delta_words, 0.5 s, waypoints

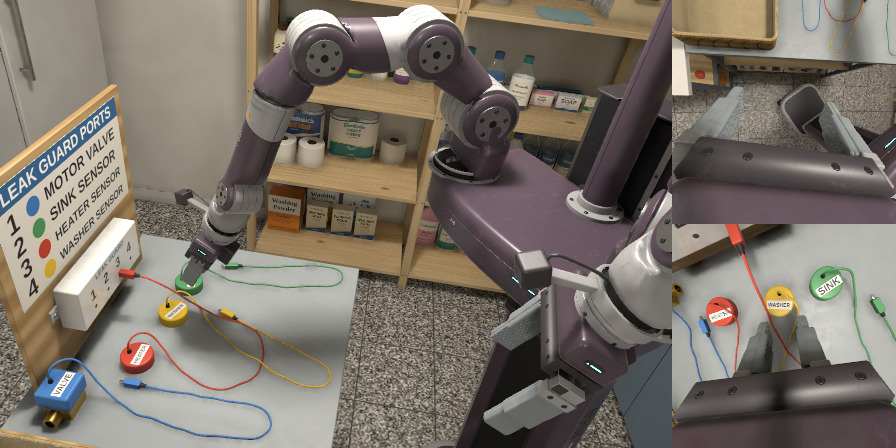R -204 698 785, -41 91 12, 30 1 96, 32. L 212 421 351, -40 90 18, 28 -6 96, 94. Base. Camera 832, 6 58 81, 100 -10 0

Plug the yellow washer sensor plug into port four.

R right 75 down 66 away 5 tipaway 1 cw 11 L near 1 tipaway 0 B500500500
